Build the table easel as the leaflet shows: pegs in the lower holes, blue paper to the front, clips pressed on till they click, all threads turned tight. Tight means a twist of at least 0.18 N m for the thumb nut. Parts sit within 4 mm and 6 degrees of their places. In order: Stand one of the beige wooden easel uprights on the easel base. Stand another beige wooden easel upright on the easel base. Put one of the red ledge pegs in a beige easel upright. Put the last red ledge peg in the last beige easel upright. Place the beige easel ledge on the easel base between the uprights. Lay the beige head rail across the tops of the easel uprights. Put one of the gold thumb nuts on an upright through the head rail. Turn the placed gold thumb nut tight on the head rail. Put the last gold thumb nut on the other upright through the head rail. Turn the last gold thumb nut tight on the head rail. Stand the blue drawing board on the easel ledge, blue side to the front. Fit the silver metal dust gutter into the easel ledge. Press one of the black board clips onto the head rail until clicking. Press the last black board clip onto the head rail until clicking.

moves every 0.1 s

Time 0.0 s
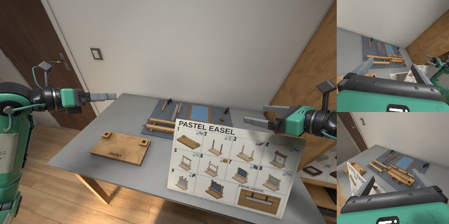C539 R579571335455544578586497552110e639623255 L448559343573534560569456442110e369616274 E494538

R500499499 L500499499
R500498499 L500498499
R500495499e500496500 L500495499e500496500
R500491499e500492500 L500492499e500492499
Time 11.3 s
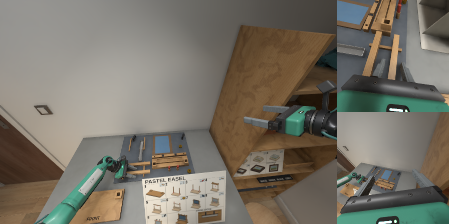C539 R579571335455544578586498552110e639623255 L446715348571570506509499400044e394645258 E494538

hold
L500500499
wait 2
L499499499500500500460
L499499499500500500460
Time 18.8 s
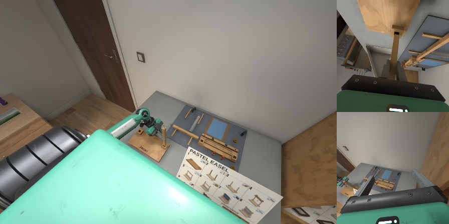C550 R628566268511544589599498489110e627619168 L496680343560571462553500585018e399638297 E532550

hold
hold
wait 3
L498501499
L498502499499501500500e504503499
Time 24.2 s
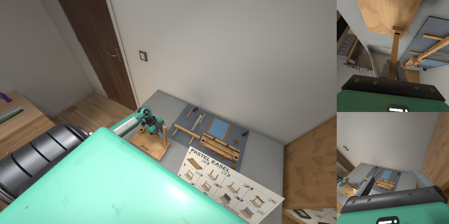C550 R628566266512544589599498488110e626619166 L497681344559569459555502583018e400638299 E532550

L500502499
hold
hold
hold
L499500499500501499500
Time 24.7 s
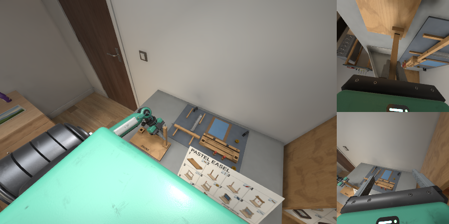C550 R628566266512544589599498488110e626619166 L497681344559570460555501583018e401638299 E532550

hold
L500500499
hold
L500500499501501500500
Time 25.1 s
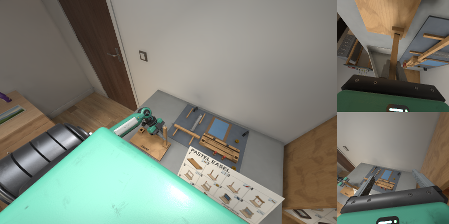C550 R628566266512544589599498488110e626619166 L497682344559569459556501583018e401638299 E532550

hold
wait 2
L499500500
L499502500
L499504499
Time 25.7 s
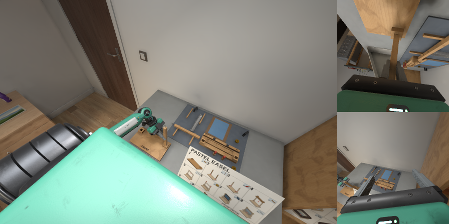C550 R628566266512544589599498488110e626619166 L497682344559570459557500582018e401638299 E532550

L499505499
L499504499
L499503499
hold
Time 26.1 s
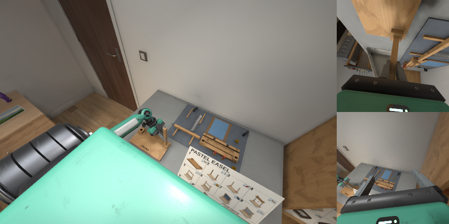C550 R628566266512544589599498488110e626619166 L497684344559570459557500582018e401638299 E532550

hold
hold
L499503499
L499508499
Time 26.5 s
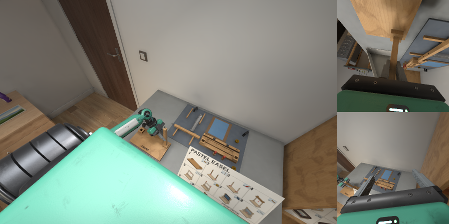C550 R628566266512544589599498488110e626619167 L497685344559569459557500582018e401639299 E532550

L499513500500500500500e506505496
L499515500
L499513499500500500500
L499509499
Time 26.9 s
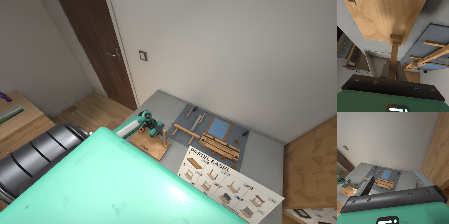C550 R628566267512544589599498488110e626619167 L497691344560569460556500583018e403640297 E532550

L499504500
hold
hold
hold
L499501499500500500524
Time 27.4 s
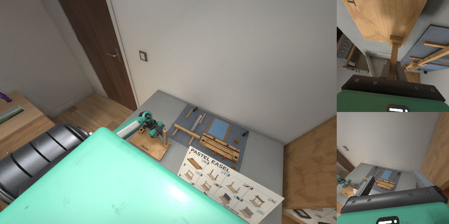C550 R628566267512544589599498488110e626619167 L497691344560569459556500583018e403640298 E532550

hold
hold
R499499499
hold
